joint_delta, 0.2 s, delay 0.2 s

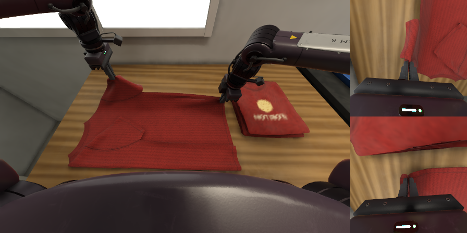R joints 119 48 -121 109 -72 8 58, 501 -232 59, 16 0 -99, -99 0 -16, 5. L joints 133 36 -132 85 -78 33 -140, 551 277 161, 3 0 -100, -100 0 -3, 3. Torso joints 602. Base. Head 0 57. Camera 126 0 499, 54 0 -84, 0 -100 0

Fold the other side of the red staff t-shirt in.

R523542505572495464529495 L607585484675487490569497 B500500500
